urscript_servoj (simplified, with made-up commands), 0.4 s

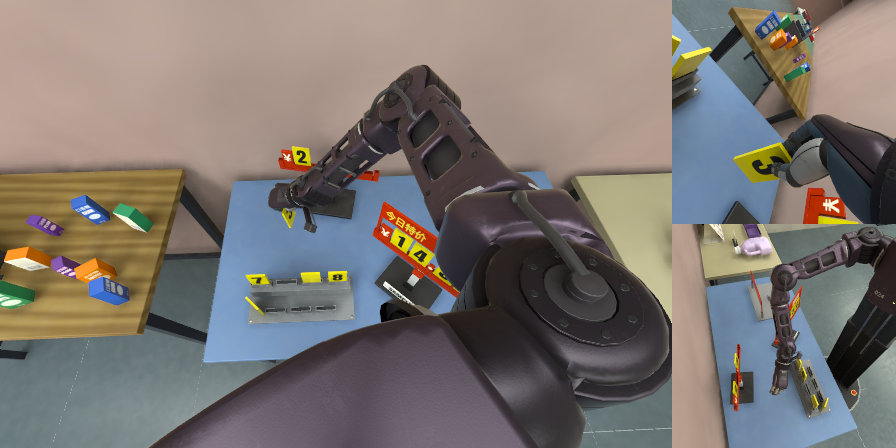R joints 79 30 -137 85 -7 -22 85, 528 -122 205, 27 -19 -95, 60 80 1, 1, tips 12 32 104, 17 46 106, 4 45 105, -10 58 102, -23 60 92. Torso joints 919. Base. Camera 108 -35 854, 42 -24 -88, -50 -87 0
servoj([1.3721, 0.5216, -2.3891, 1.4806, -0.1261, -0.3827, 1.4819])
rq_move(251)
set_thumb([0.012, 0.032, 0.104])
set_index([0.017, 0.046, 0.106])
set_middle([0.004, 0.045, 0.105])
set_ring([-0.010, 0.058, 0.102])
set_little([-0.023, 0.060, 0.092])
set_torso([0.919])
set_base([0.000, 0.000, 0.0000])

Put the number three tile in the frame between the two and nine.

servoj([1.3266, 0.5539, -2.2460, 1.4952, 0.1760, -0.6076, 1.3424])
rq_move(254)
set_thumb([0.012, 0.044, 0.099])
set_index([0.017, 0.040, 0.104])
set_middle([0.004, 0.039, 0.101])
set_torso([0.918])
set_base([0.000, 0.000, -0.0001])
